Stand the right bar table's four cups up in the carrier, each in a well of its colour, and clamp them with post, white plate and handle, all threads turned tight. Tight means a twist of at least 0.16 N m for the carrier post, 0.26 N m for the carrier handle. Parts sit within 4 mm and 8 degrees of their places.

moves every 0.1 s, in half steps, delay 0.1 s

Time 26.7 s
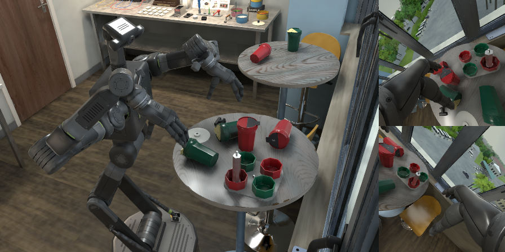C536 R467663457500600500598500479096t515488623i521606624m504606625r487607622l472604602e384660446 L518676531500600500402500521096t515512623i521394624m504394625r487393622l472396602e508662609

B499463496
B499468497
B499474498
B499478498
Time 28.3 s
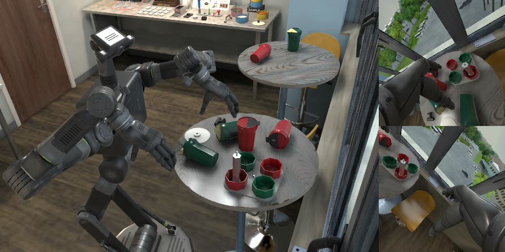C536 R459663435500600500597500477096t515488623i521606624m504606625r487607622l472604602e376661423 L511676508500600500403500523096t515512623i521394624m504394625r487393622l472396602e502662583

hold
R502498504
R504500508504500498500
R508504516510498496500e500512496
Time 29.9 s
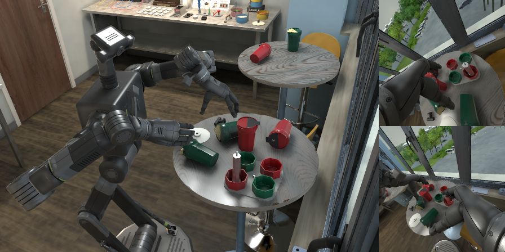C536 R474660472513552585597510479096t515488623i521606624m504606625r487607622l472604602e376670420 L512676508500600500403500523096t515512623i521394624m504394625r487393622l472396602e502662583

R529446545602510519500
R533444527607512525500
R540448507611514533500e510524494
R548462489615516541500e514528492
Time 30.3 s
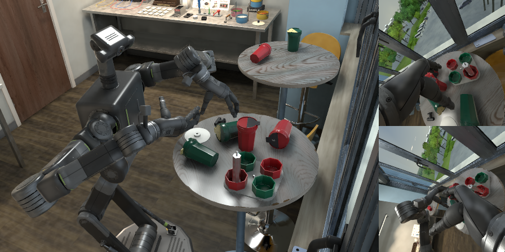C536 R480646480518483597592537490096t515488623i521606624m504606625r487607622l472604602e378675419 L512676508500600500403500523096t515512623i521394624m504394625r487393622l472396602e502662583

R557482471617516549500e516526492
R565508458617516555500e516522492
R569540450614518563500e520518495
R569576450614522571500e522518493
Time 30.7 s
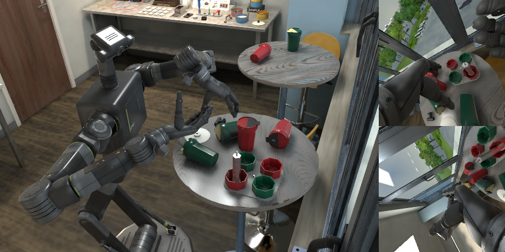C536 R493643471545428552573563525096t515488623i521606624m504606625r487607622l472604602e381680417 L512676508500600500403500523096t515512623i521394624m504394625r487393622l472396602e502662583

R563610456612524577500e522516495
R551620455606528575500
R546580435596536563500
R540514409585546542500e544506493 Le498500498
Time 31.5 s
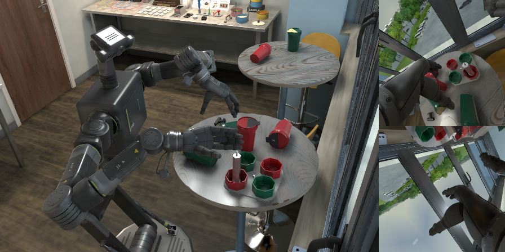C536 R513661436579489439561529573096t515488623i521606624m504606625r487607622l472604602e397685415 L512676508500600500403500523096t515512623i521394624m504394625r487393622l472396602e502662583

R474458481573522528500
R466472503575518532500
R465502519581516536500e534476505
R475536523585518538500e516484502
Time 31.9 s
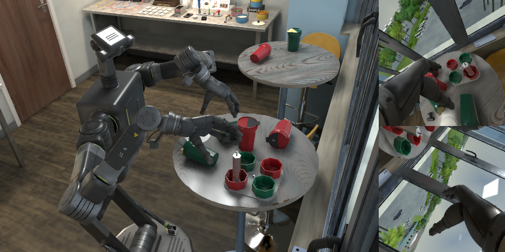C536 R508656433565542436569503572096t515488623i521606624m504606625r487607622l472604602e409681415 L512676508500600500403500523096t515512623i521394624m504394625r487393622l472396602e502662583

R483556522583522538500e510492502 L498498502
R485556520575526536500e506502500
R485552520569526534500e502502500
R485542522563526532500e500500500
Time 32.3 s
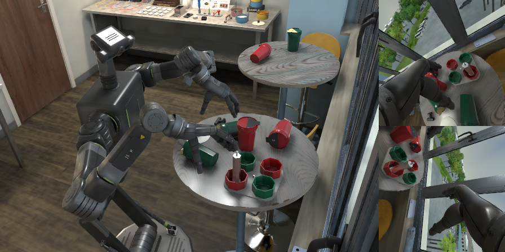C536 R503669438539585466582485556096t515488623i521606624m504606625r487607622l472604602e412679415 L512676508500600500403500523096t515512623i521394624m504394625r487393622l472396602e502662583

R485534522555526531500e500500500
R483526522549524531500
R485520520543522529500
R488516516537522525500
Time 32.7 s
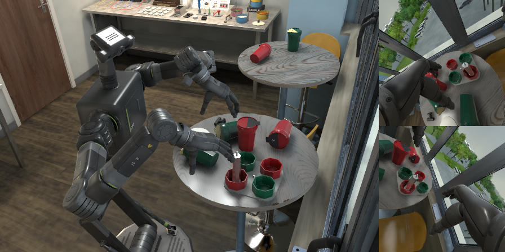C536 R500677443514599498593487534096t515488623i521606624m504606625r487607622l472604602e412679416 L512676508500600500403500523096t515512623i521394624m504394625r487393622l472396602e502662583

R490512514531518523500
R490508512528516519500
R490504512522514517500
R492502510516510512500
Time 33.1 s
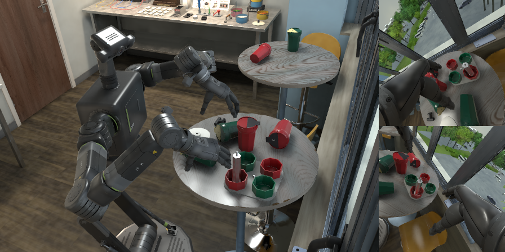C536 R497680446500598520598496519096t515488623i521606624m504606625r487607622l472604602e413680416 L512676508500600500403500523096t515512623i521394624m504394625r487393622l472396602e502662583

R496500508510506508500e496496500
R496500506506504504500
R496498504502502502500
hold
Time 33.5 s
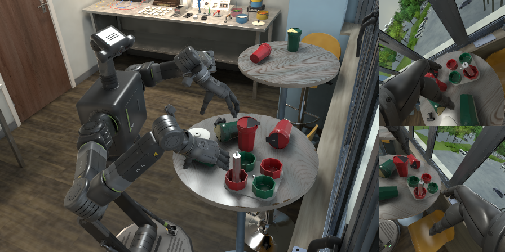C536 R496680447496596527599500515096t515488623i521606624m504606625r487607622l472604602e413679416 L512676508500600500403500523096t515512623i521394624m504394625r487393622l472396602e502662583

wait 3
R498496504
R498494506
hold
hold
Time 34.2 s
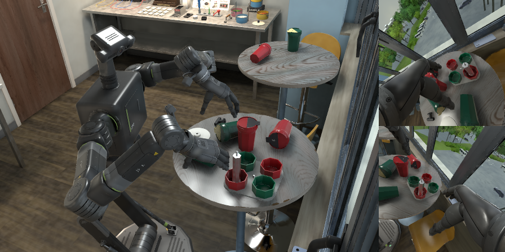C536 R496680447495596527599501515096t515488623i521606624m504606625r487607622l472604602e413679416 L512676508500600500403500523096t515512623i521394624m504394625r487393622l472396602e502662583

hold
R510506506504498500500 L504508492e496492496
R526518511508496502500t500502501i500498501m500497500r500497500l500498501 L513520476500502500500t500498501i500502501m500503500r500503500l500502501e494486494
R552540515514494504500t500505501m500499500 L525540453500506500500t500492501i500508501m500508500r500509500l500506503e490482488
R575554520518490506500t500516504i500492503m500496501 L536554433498512500500t500489501i500511501m500512500r500512500l500508504e487480478
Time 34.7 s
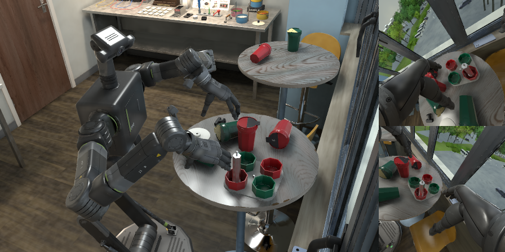C536 R498682448494595529599501516096t515488623i521605624m504606625r487606622l472604603e415679416 L513678505500600500403500523096t515511623i521395624m504394625r487394622l472396603e502661583

R589566522524488509500t500502501i500498501m500499500 L544562423498522500500t500488500i500512500m500512500r500512500e485484472
R595566525528486509500t500496499i500501500 L546558423498530498500t500488500i500511500m500512500r500512500l501505502e485492468
R593568524530488507500 L538556437498528498500t500488500i500511500m500512500r500512500l501507503e485494470
R593570526532490507500 L525552455498518500500t500487500i500512500m500512500r500512500l500512503e489502472
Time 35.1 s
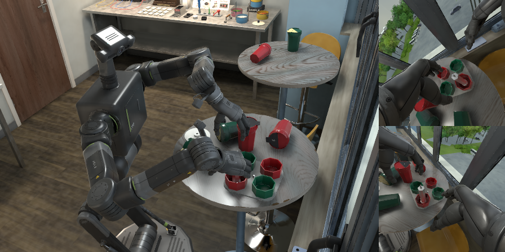C536 R516694453485589544597503525093t515494625i521601626m504603625r488604622l472602603e430684420 L522690490500600501407499537072t515497624i521410625m504410625r488410622l472405607e499658578

R589570528530492507500 L511536478498508500500t500494500i500502500m500501500r500505500e496512482
R589570530524496505500 L500522496t501480497i500508499m500504499r500504500l500508500
R587574534518500502500 Lt500499500i500503500m500504500l500501499
R581572536514502500500 Lt500492499i500507499r500502500l500503500
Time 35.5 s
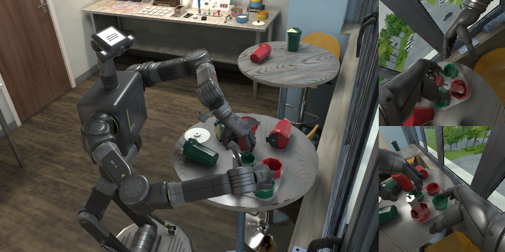C536 R536710458478576561595502532096t515491624i521603625m504604625r488604622l472602603e449691430 L525699483499600500411499545049t515482624i521420625m504418625r488420622l472417610e498659574

R563562534510502500500 Lt499506501i500500501l500502500
R543550529506500500500 Li500499500
R519530521
R502514514500502498500
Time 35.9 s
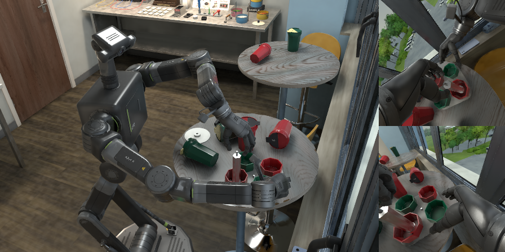C536 R550723465477571567595501532096t515491624i521603625m504604625r488604622l472602603e464695444 L525699483500600500410500545043t515481624i521423626m504423625r488422622l472420609e498659574

R494502508
R494498504 L498498502
R498498504500500500500
hold
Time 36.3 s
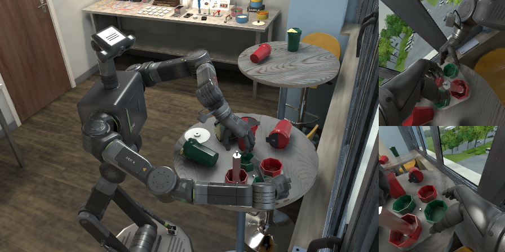C536 R550725467478571567595500531096t515491624i521603625m504604625r488604622l472602603e464697444 L525699483500600500410500545045t515483624i521423625m504423625r488422622l472420609e498659574

hold
hold
R496496502
hold
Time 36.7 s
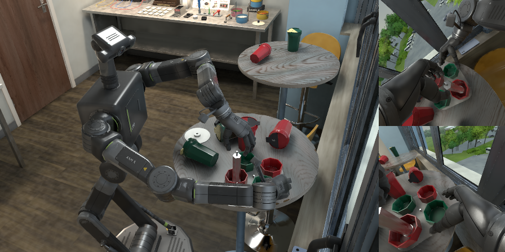C536 R551726467478570567595500531096t515491624i521603625m504604625r488604622l472602603e464697445 L526699483500600500410500545045t515483624i521423625m504423625r488422622l472420609e498660574

L494496504
L494494506
hold
hold
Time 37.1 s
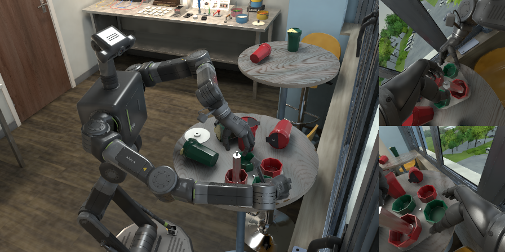C536 R550726467478570567595500531096t515491624i521603625m504604625r488604622l472602603e464697445 L525699483500600500410500545045t515483624i521423625m504423625r488422622l472420609e498659574

hold
R496502508 L500508502
R494508514 L500518502
R491516522 L500530502
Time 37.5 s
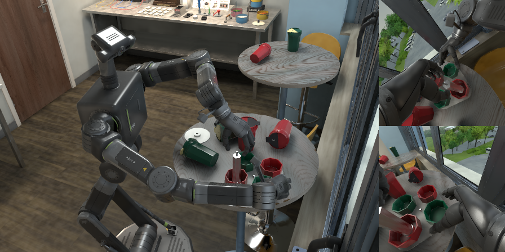C536 R550726467478570567595500531096t515491624i521603625m504604625r488604622l472602603e464697445 L525700484500600500410500544045t515483624i521423625m504423625r488422622l472420609e498660574

R491520526t500504500i500496500m500497500r500497500 L500536502t500497500i500502500m500503500r500503500l500503500
R491520526t500506500i500494500m500495500r500495500l500499501 L500538502t500495500i500504500m500505500r500505500l500505500
R491516524t500506500i500495500m500495500r500495500 L500532504i500504500m500505500r500505500l500505500
R492512518t500506500i500495500m500495500r500495500 L498522504t500496500i500504500m500505500r500505500l500505500
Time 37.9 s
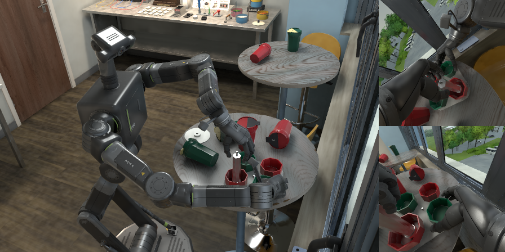C536 R549731472478571567595500531088t515496624i521598625m504600625r488600622l472602604e461701443 L525708483500600500410500545039t515480624i521426625m504426625r488425622l472424609e499664575

R494506510t500506500i500494500m500495500r500495500l500497502 L498512504t500496500i500504500m500505500r500505500l500505500
R496500506t500506500i500495500m500495500r500495500l500496502 Li500504500m500505500r500505500l500505500
Rt500507500i500499500m500495500r500495500 L498500502t500496500i500504500m500505500r500505500l500505500
R498498504t500502500m500495500r500495500 Lt500496500i500504500m500505500r500505500l500505500
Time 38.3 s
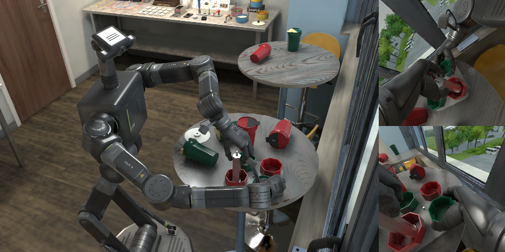C536 R549732473478570567595500531076t515502624i521593625m504594625r488594622l472598606e460703442 L526711483500600500410500544029t515476624i521431625m504433625r488432622l472430609e500665575

Rm500499500r500495500l500498501 Lt500496500i500504500m500505500r500505500l500505500
Rt500508501i500495501m500499500r500499500l501494503 Lt500501500i500504500m500501500r500505500l500505500
Rt500516501i500492501m500497500r500499500l501492503 Lt500501500i500504501r500505500l500505500
Rt501522500i500490501m500496500r500498500 Li500504500r500505500l500505500
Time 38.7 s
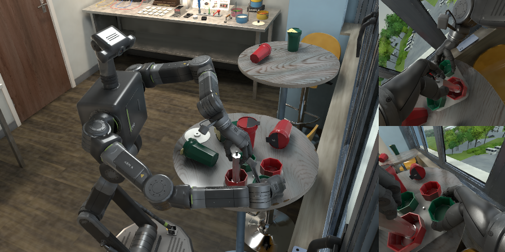C536 R549732473478570567595500531074t515503624i521592626m504592625r488592621l472594608e460703442 L526711483500600500410500545024t515475625i521435625m504435626r488438622l472437609e500665575

Rt501520499m500495500 Lt500498500i500501500m500501500r500503500l500502500
Lt501491498i500503499m500503499
R498498504498500500500t500519499 Lt501487497i500504498
Lt501490498
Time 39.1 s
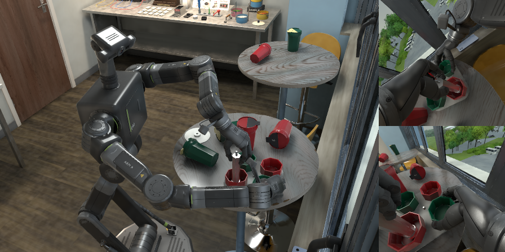C536 R548732473478571567595500531073t515504624i521592626m504592625r488592621l473589609e460703442 L525711483500600500410500545022t515473624i521436626m504436626r488442622l472440609e500665575

Lt500490498i500506498m500504499
Lt500489497m500505498
Li499507498
L500498504t500488497i499507498m500506498r500501500l501501500
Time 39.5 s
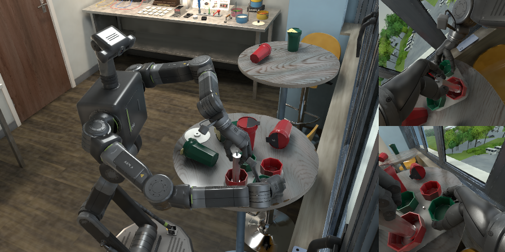C536 R549732473478571567595500531073t515505624i521592626m504593625r488592621l473589609e460703442 L526711483500600500410500545020t515472624i522437625m504436625r488442622l472440609e500666575

hold
hold
hold
L498488504
L498474504
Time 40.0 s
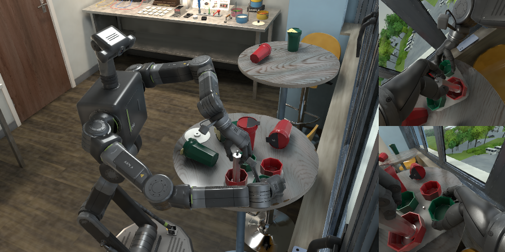C536 R549732473478571567595500531073t515505624i521592626m504593625r488592621l473589609e460703442 L526711483500600500410500545020t515472624i521437625m503436625r488443622l473441609e500666575

L498454502e490474496
L502438504500502498500
L526428513502508498500t500487497i500507498m501506498
L551436525502514500500t500485496i499508498m501507498
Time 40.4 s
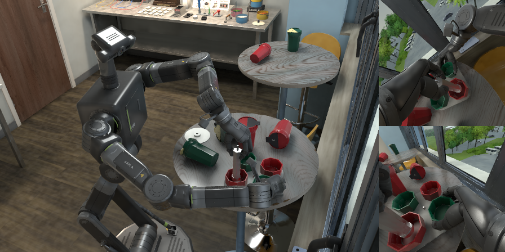C536 R549732473478571567595500531073t515505624i521592626m504593625r488592621l473589609e460703442 L526703483500600500411500545020t515471624i521437625m503436626r488443622l473441609e499661575

L579476532500522502500t500484495i499509497m501507497
L585522530498526500500m501508497
L557548522498518500500
L522546511
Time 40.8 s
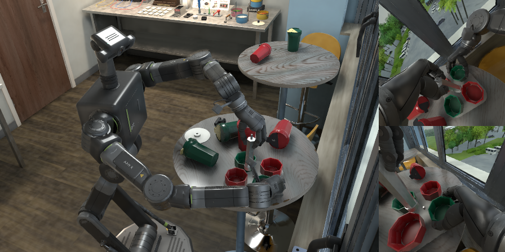C536 R548732473478571567595500531073t515504624i521592626m504593625r488592621l473589609e460703442 L540698488500600501418499557019t516471624i521438625m504436626r488443622l473441609e501663579

L498532502
L494518502e502506500
L496506502e498496500
Le498498500
